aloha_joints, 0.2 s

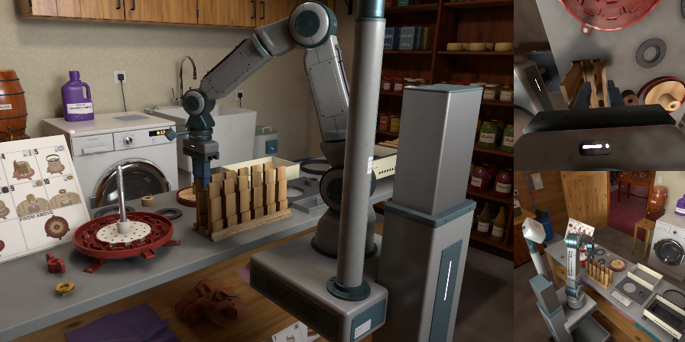R joints -21 11 8 118 -2 52 -61, 414 196 907, 0 0 -100, 100 3 0, 30. Torso joints 402. Base. Camera -539 772 1265, 74 -61 -28, -63 -78 1
[-0.372, 0.188, 0.148, 2.056, -0.035, 0.900, -1.060, 0.28, 0.402, 0.000, 0.000, 0.000]

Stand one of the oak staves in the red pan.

[-0.372, 0.195, 0.148, 2.064, -0.037, 0.883, -1.058, 0.28, 0.402, 0.000, 0.000, 0.000]
